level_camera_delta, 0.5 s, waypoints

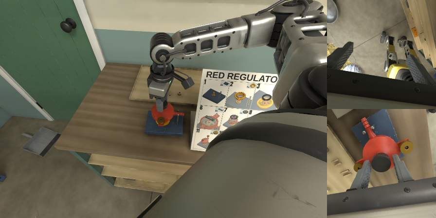R -4 401 354, 0 100 0, -31 0 -95, 45. L -375 92 -65, 0 100 0, 76 0 65, 110. Base. Head -41 51. Camera 1339, 0 77 63, 100 0 0

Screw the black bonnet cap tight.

R500500500500376500500 L500500500 B500500500
